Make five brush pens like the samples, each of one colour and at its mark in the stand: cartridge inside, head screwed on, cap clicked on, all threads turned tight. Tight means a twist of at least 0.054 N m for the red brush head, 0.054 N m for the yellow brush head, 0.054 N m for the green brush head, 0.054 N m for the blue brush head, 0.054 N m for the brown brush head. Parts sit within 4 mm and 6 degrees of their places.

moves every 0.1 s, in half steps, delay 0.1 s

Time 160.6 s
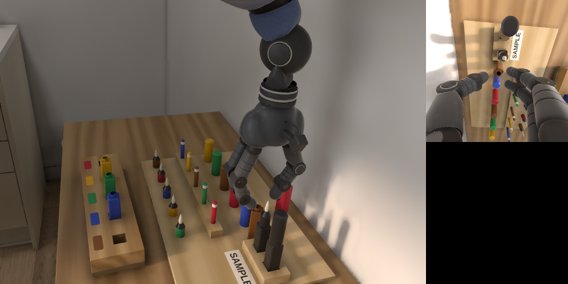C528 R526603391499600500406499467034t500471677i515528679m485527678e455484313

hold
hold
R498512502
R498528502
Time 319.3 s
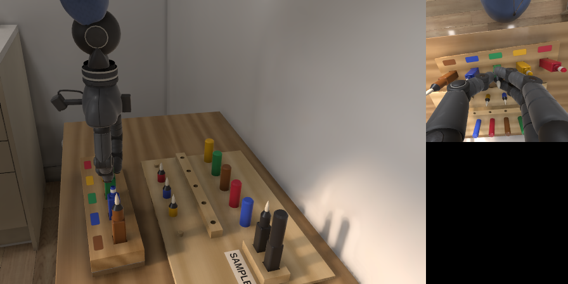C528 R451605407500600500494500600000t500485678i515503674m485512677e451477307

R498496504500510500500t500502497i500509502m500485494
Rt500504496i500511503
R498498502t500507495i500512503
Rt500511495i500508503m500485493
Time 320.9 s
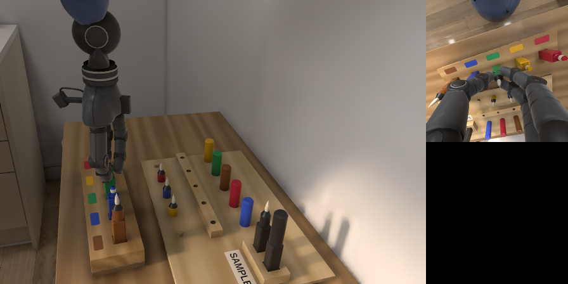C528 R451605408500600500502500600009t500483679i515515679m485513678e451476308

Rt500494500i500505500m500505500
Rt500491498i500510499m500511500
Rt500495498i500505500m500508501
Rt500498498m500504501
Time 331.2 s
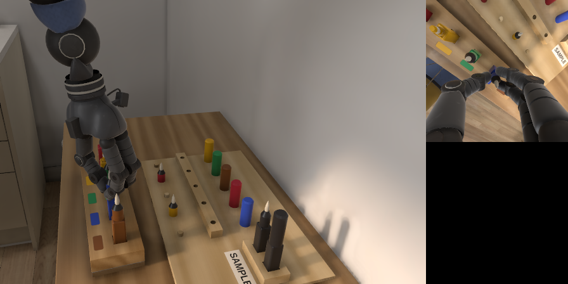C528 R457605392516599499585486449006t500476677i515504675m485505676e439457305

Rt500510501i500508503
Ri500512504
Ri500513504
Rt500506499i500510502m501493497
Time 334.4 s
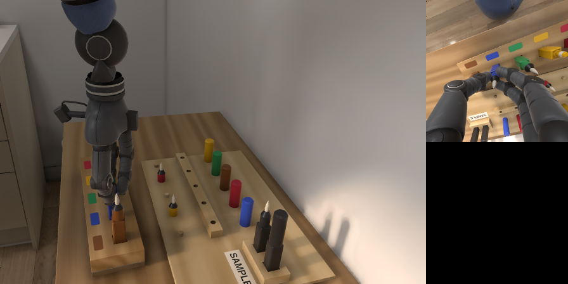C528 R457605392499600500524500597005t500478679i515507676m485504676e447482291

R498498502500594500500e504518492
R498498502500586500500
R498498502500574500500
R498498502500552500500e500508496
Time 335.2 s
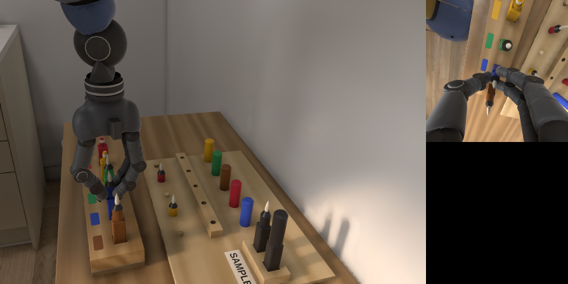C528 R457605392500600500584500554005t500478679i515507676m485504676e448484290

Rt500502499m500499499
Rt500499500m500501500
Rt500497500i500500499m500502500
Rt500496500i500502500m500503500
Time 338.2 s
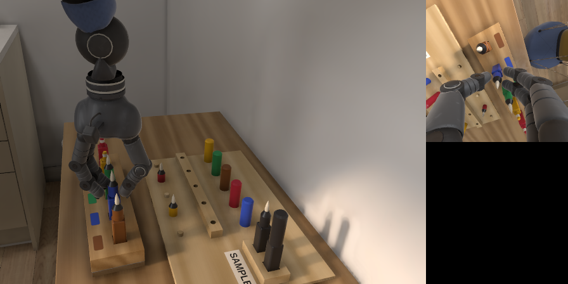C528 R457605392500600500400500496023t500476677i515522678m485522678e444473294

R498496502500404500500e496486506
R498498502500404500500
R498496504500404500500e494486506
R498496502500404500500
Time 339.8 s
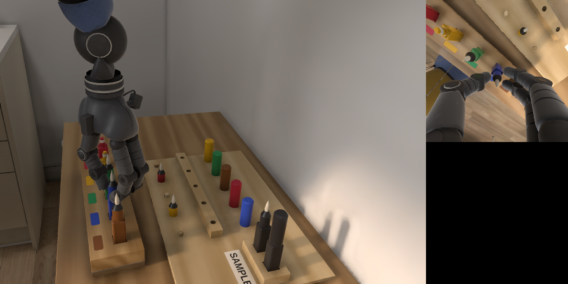C528 R457605392499600500586500449023t500476677i515522678m485522678e440460301

Re500498500
hold
hold
Rt500506500i500497500m500497501
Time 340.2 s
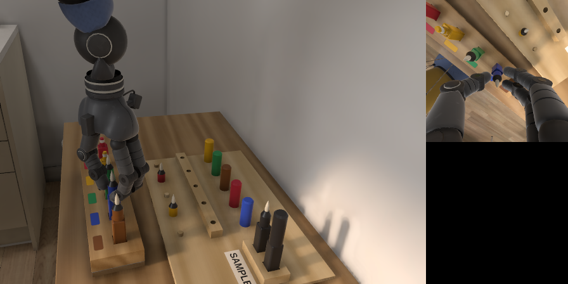C528 R457605392499600500586500449023t500476677i515522678m485522678e439459302

Rt500510500i500489498m500490499
Ri500489498m500489499
Ri500489497m500488497
Rt500504499i500488497m500491497
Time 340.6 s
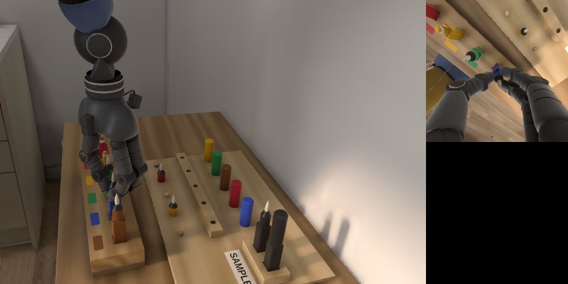C528 R457605392499600500586500449007t500483678i515514677m485512677e439459302

Rt500506498i500488497m500487496
Rt500509497i500487496m500487495
Rt500513495i500486494m500486494
Rt500516493i500485493m500487493
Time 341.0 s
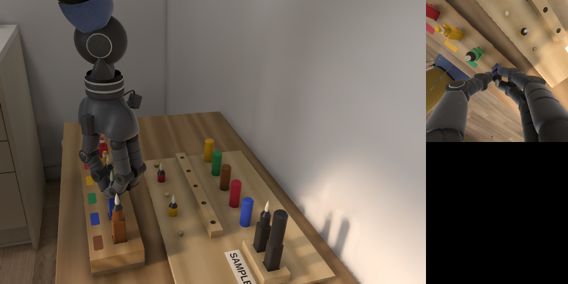C528 R457605392499600500586500449004t500482678i515510677m485506676e439459302

Rt500519490
hold
hold
hold
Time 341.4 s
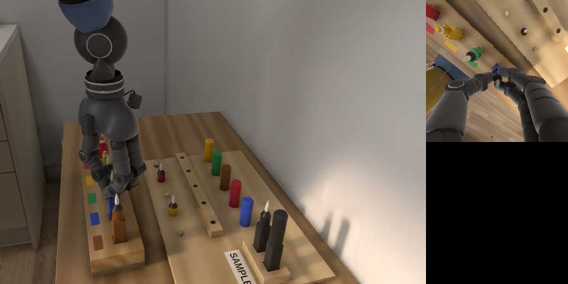C528 R457605392499600500586500449002t500483677i515510677m485504674e439459302

R498496502500532500500
R498498502500566500500
R500498504500584500500e509518491
R500498504500592500500
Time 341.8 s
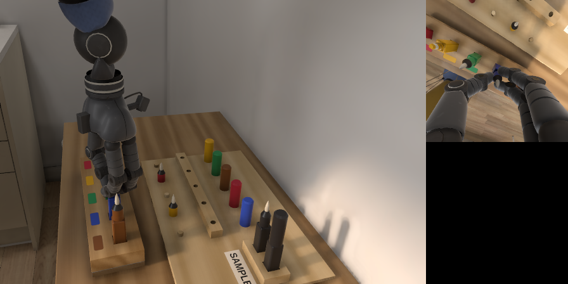C528 R457605392499600500559500419002t500483677i515510677m485504674e440462300

R498498504498596500500
R498498502500596500500e507520490
R498498502500596500500
R498498502500596500500
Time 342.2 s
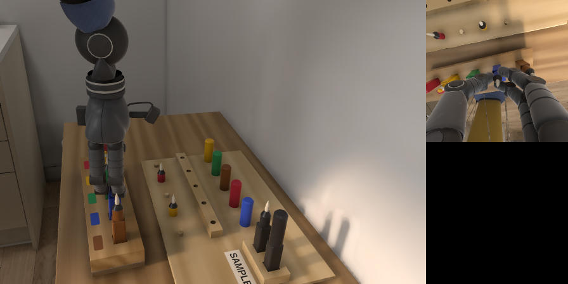C528 R457605392500600500489500401002t500483677i515510677m485504674e442466298

R498498502500596500500e507518490
R498498502498596500500
R498496502498596500500
R498498502500596500500e507522486
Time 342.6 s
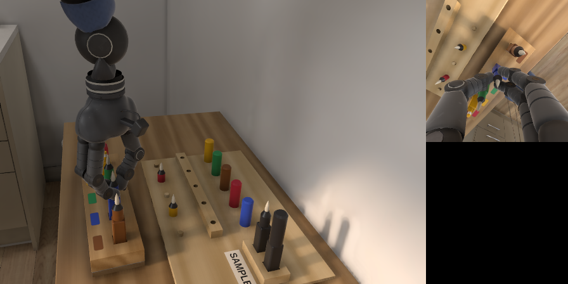C528 R457605393500600500426499433002t500483677i515510677m485504674e444470296

R498498500500596500500t500505500i500492496m500504502
R498498502500596500500t500508500i500489495m500506503e507520488
R498498502500596500500t500511499i500487494m500506503
R498498502500596500500t500514496i500485493e505520488
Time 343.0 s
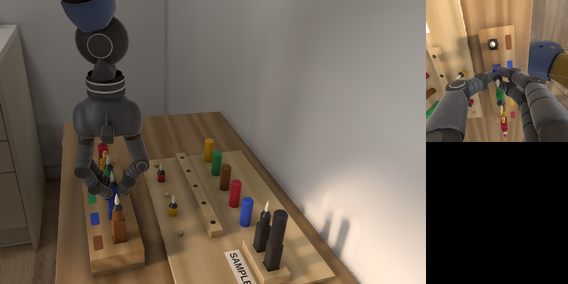C528 R457605392499600500400499491004t500483679i515510677m485509676e444472295

R498498502500596500500t500516494m500499500
R498498500500596500500t500516491m500495497e505518490
R498498500498596500500
R496498502498596500500
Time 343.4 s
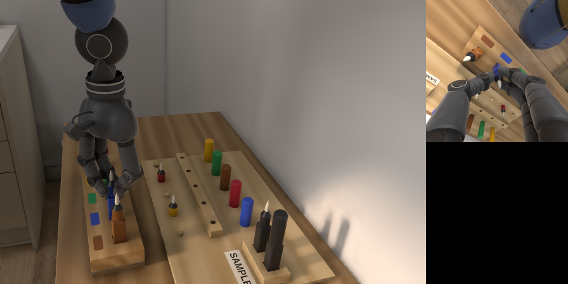C528 R458605392500600500426500567003t500485677i515510677m485511676e446477293

R496500502500596500500t500501499i500494497m500494498e504520492
R498498500500596500500i500491496m500490497
R498496502500596500500t500503498i500488494m500489497e504518492
R498498504500596500500t500508496i500486493m500490497
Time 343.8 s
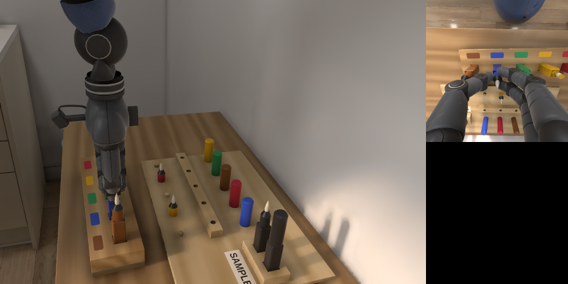C528 R457605392500600500490500599004t500481678i515508676m485507676e447480291

R498498502500596500500t500513495i500486493m500490497e504518492
R498498502500596500500t500518493
R496498502500596500500e504516492
R496498502500588500500
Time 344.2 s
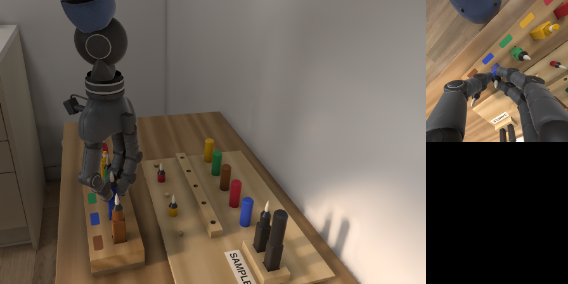C528 R457605392500600500559500581002t500481678i515506675m485506676e448483290

R498498502500574500500
R498498502500546500500
R498496502500518500500
hold
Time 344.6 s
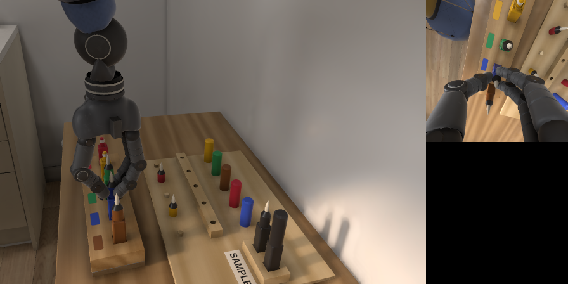C528 R457605392500600500584500554002t500481678i515507675m485506676e449485290

hold
Rt500503499i500499500m500500499
Rt500501500i500499500m500500499
Rt500499500i500501500m500501500
Rt500498499i500501499m500501500
Rt500497499i500503499m500503500
R498498502500494500500t500495500i500506500m500507501e498500498
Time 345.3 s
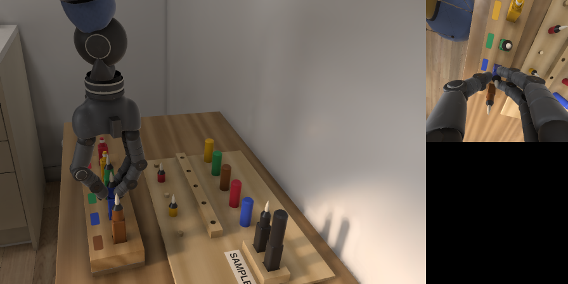C528 R457605392500600500584500554007t500479678i515509676m485507676e449485290

R498498502500468500500t500495499i500512501m500515501e496494500
R498496502500438500500t500498499i500513502m500516501
R498496502500420500500t500501499m500510501e496490500
R498498500500412500500i500503501m500503501
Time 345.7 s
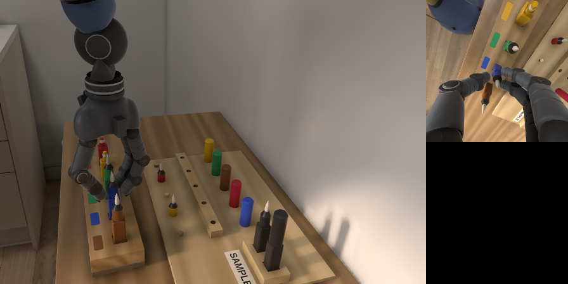C528 R457605392500600500563500578024t500474677i515521677m485522677e448483291

R498498500500408500500m500499501e496490500
R498498502500406500500t500501500
R500496502500404500500e496488502
R500498502500404500500
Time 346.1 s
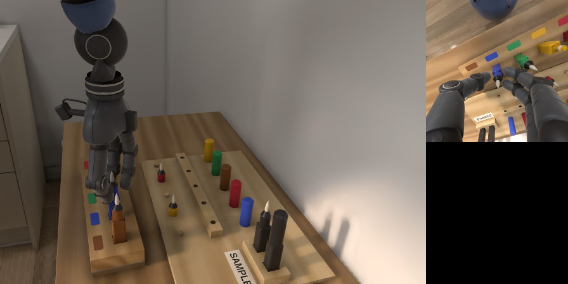C528 R457605392499600500497500600024t500476676i515522678m485523678e447480291

R498498502500404500500e496488502
R498498502500404500500
R498496504500404500500e496488504
R498498502500404500500
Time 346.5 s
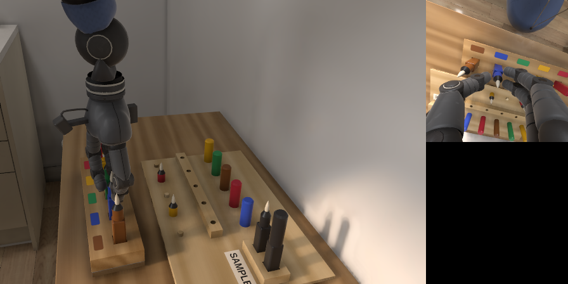C528 R457605392499600500431500572024t500476676i515522678m485522678e446477293

R498496502500404498500e494486504
R498496502500404498500
R498498502500404500500e496486504
R498498502500404500500
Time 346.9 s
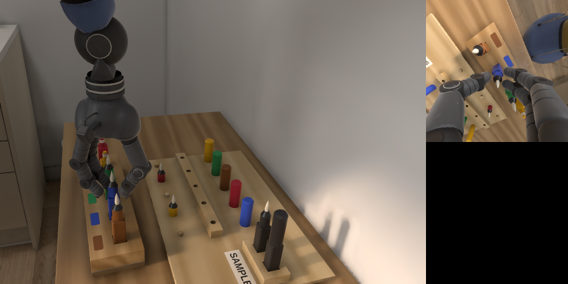C528 R457605392500600500400500507024t500476676i515522678m485522678e445473294

R498496504500404500500e494486504
R498498502500404500500
R498498502500404500500e496488506
R498496504500404500500
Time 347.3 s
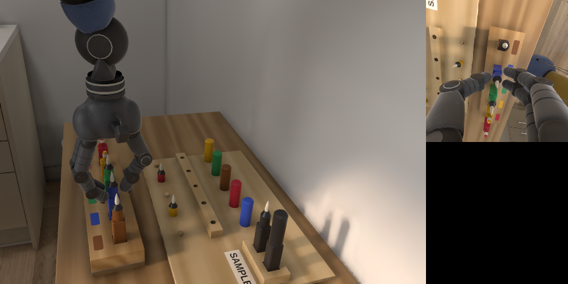C528 R457605392499600500416499446024t500476676i515522678m485522678e444471295

R496496504500404500500e496486508
R496498502500404500500
R498498502500404500500e494486504
R498498500500404500500
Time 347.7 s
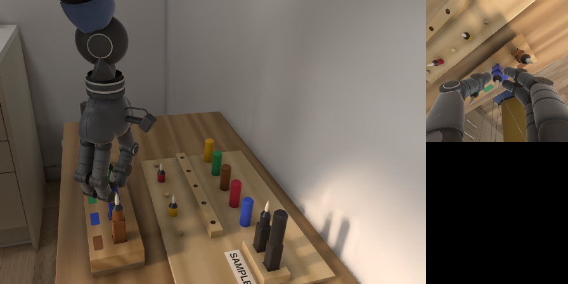C528 R457605393499600500474500403024t500476676i515522678m485522678e443467298

R496496502500404500500e494484506
R496496502500404500500
R498498502500404500500e494486506
R498498502500412500500
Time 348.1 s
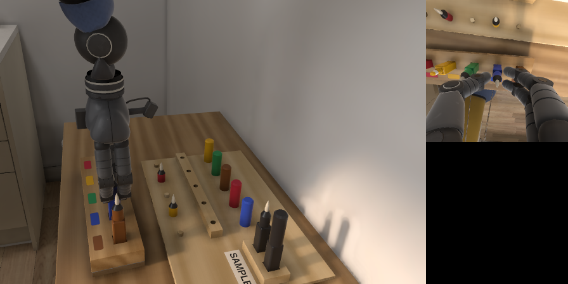C528 R457605392500600499545500411024t500476676i515522678m485522678e441463300

R498496502500426500500
R498498500500450500500e498494502
hold
R498498502500496500500
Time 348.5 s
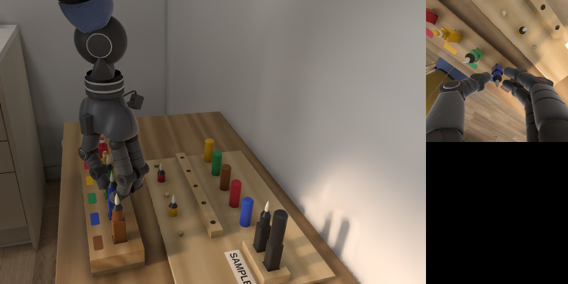C528 R457605392500600499586500449024t500476676i515522678m485522678e440460302

hold
Rt500502500i500498500m500498500
Rt500510500i500490499m500489498
hold
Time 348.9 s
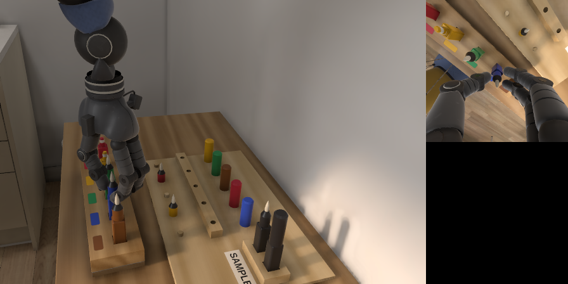C528 R457605392499600500586500449018t500479676i515520678m485519678e440460302

Ri500490498m500489498
Ri500489498m500491498
Rt500505500i500489498m500490498
Rt500507498i500489497m500489497
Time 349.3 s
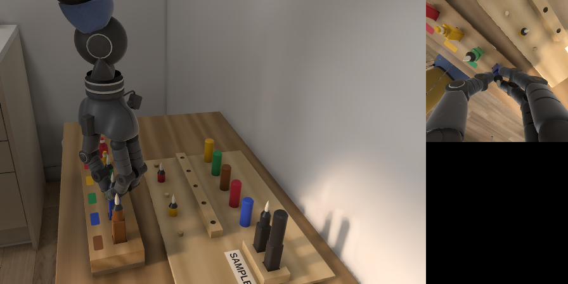C528 R457605392499600500586500449005t500482678i515511677m485510677e440460302

Rt500511497i500487495m500488496
R498498502t500514495i500486494m500487495
Rt500517493i500485493m500486493
Rt500521490
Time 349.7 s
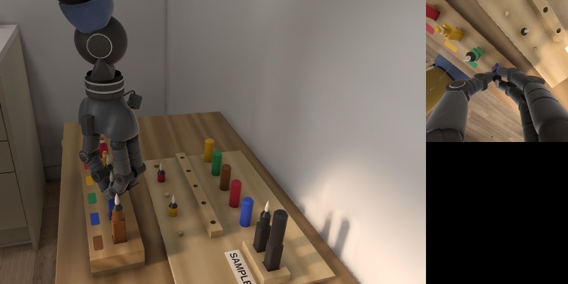C528 R457605392499600500586500449003t500482678i515508677m485507677e440460302

hold
hold
R498498502500506500500t500504499i500497498m500498498
R498498502500532500500t500506497i500495496m500496496
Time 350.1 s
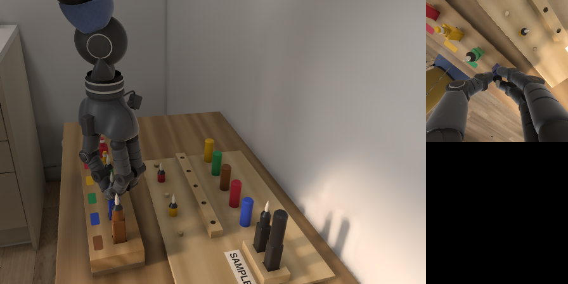C528 R457605392499600500585500448003t500483678i515509677m485509677e440460301

R498498502500562498500t500509496i500494496m500494496e505514490
R498498502500584498500t500512495i500491495m500491495
R498496502500592500500t500515494i500488494m500489495e509520489
R500496502500596500500t500518493i500486494m500488495
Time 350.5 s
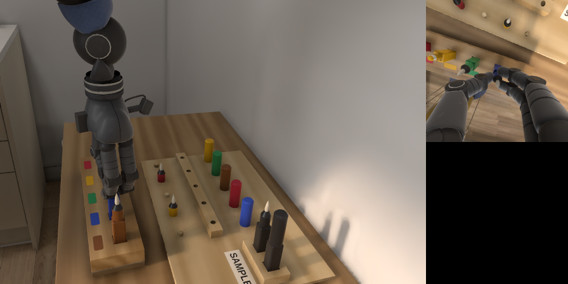C528 R457605392500600500543500410003t500483677i515509676m485509675e441463299

R498498504500596500500e509520491
R498500502500596500500
R498498502498596500500t500503499i500496499m500496499e509520491
R498498500498594500500t500505498i500493498m500494499
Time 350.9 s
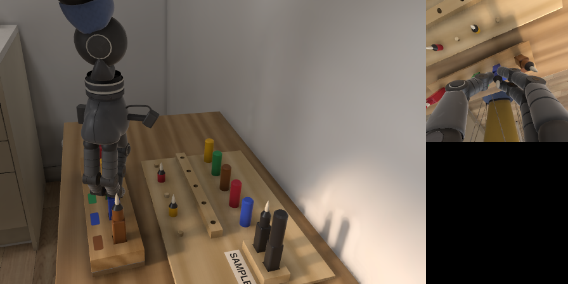C528 R457605393500600500471500404003t500483677i515509676m485509676e443467297

R500498502500596500500t500508498i500491497m500491498e507518490
R500498502500596500500t500511496i500488496m500490497
R498498502500596500500t500515495i500487495m500488496
R498498500500596500500t500518493i500487494m500487494e505520490
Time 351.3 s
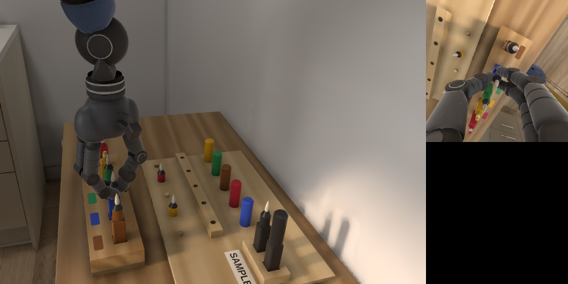C528 R457605392500600500414500448003t500482678i515508677m485507677e444471295

R498498502500596500500
R498498502498596500500
R498498500498596500500e506518492
R498498502500596500500
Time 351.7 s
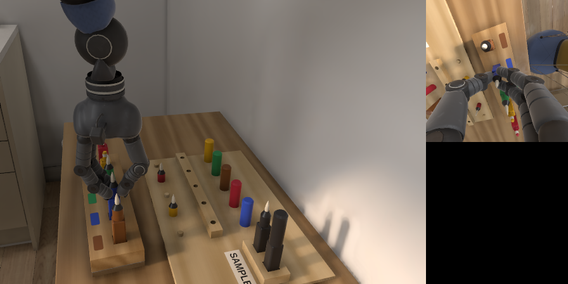C528 R457605392500600500400500510002t500482678i515508677m485507677e445474294

R498498502500596500500e505518490
R498498500500596500500
R496498502500596500500e505518490
R496498502500596500500
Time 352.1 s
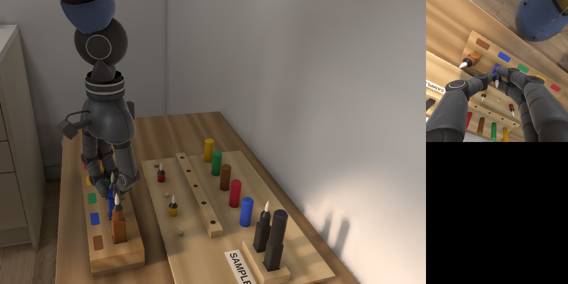C528 R457605392500600500440500580002t500482678i515508677m485507677e446478292

R498498502500596500500e504516492
R498498502500596500500
R498498502500596500500
R498498502500596500500e504518492
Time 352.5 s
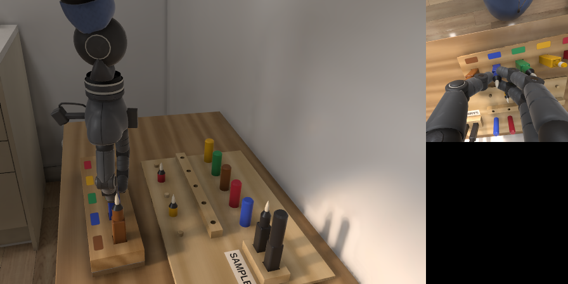C528 R457605392500600500509500600002t500482678i515508677m485507677e447482291

R498498502500596500500
R498498502500596500500e504518492
R498498502500588500500
R498498502500574500500t500505498i500498498m500498498e502514492
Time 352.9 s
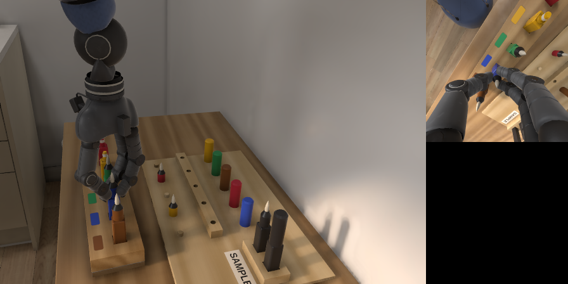C528 R457605392500600500571500570002t500482678i515508677m485507677e448484290

R498498502500546500500t500508496i500497497m500498497
R498498502500518500500t500512495i500496496m500498497
Rt500515493i500493495m500495496
Rt500517493i500489495m500492496
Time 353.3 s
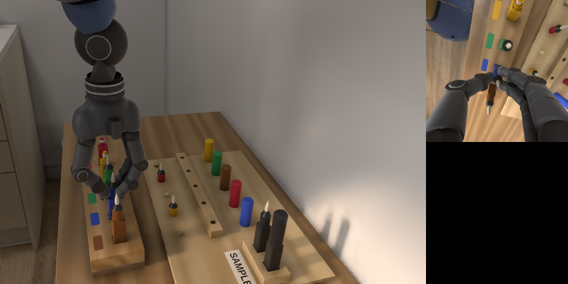C528 R457605392499600500584501554003t500484677i515510676m485510676e448485290

Rt500518492i500488495m500488495
Rt500512496i500495500m500495500
Rt500505499i500498500m500498500
Rt500499500i500500499m500500499
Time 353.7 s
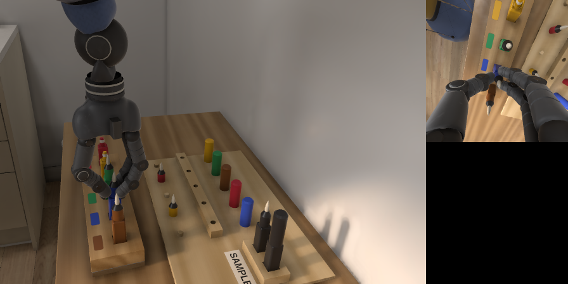C528 R457605392499600500584500554004t500485677i515512677m485511677e448485290

Rt500498500i500501499m500501499
Rt500497499i500502499m500502499
Rt500496500i500503500m500504500
R498496502t500494500i500507501m500508501
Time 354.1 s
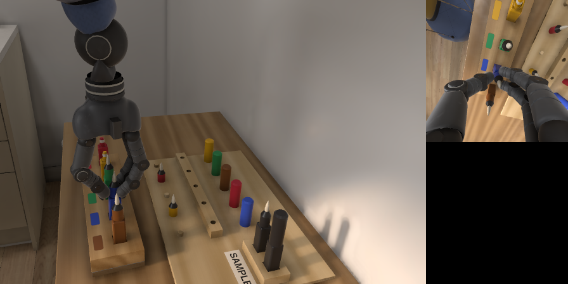C528 R457605392499600500584500554010t500481677i515513676m485513676e448485290

R498496502500478500500t500495500i500510502m500510502
R498498502500446500500i500507502m500506502
R498498502500424500500i500503501e496490500
R498498502500412500500
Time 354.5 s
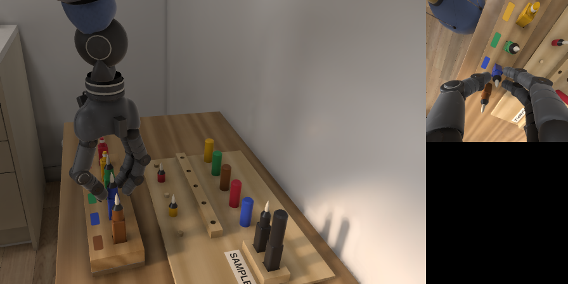C528 R457605392499600500561500580023t500477677i515522678m485522678e448484290

R498496500500406498500e494488500
R498498500500404500500
R498498502500404500500e496488502
R498498502500406500500
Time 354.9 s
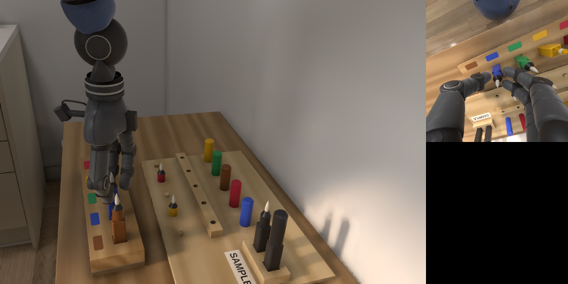C528 R457605392499600500492500600023t500476677i515522678m485522678e447481291

R498496502500406500500e496488504
R498498502500404500500
R498498502500404500500e496488504
R498498502500404500500
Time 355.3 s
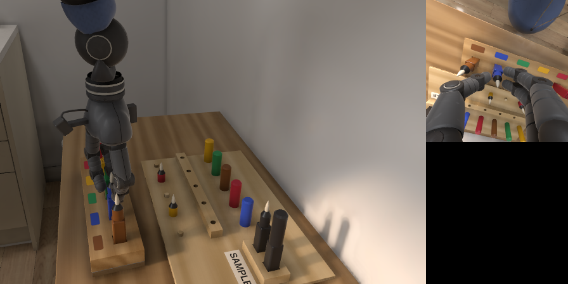C528 R457605392499600500428499569023t500476677i515522678m485522678e446477292

R498496502500406498500e494484504
R498496502500406498500
R498498502500404500500
R498498502500404500500e496490506
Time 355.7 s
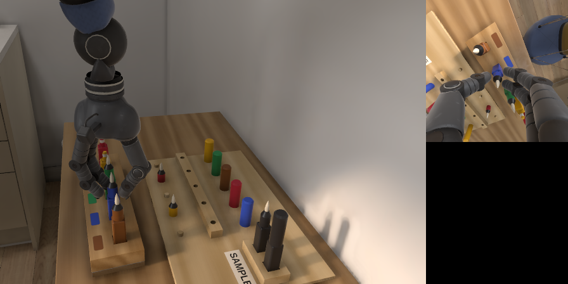C528 R457605392500600500400500504023t500476677i515522678m485522678e445474294

R498498502500406500500
R498496504500406500500e496486506
R498498502500406500500
R498496502500404500500e494486506
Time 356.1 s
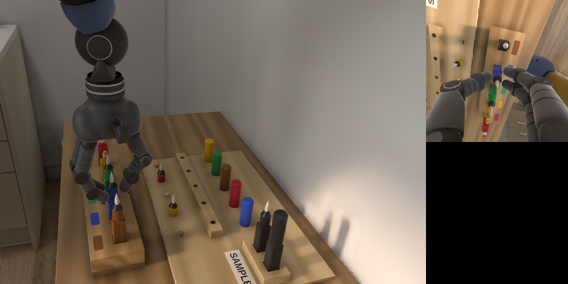C528 R457605392499600500422499437023t500476677i515522678m485522678e444470296

R498498502500404500500
R498498502500406500500e496488506
R496498504500406500500
R496496504500404500500e494484506
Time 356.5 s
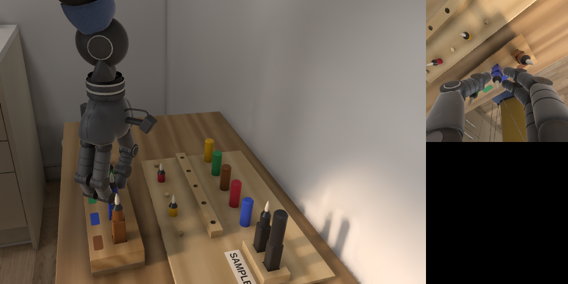C528 R457605392499600500484499401023t500476677i515522678m485522678e443467298

R498496500500404500500
R498496500500404500500e494486504
R496498502500406500500
R496498502500412500500e494486506
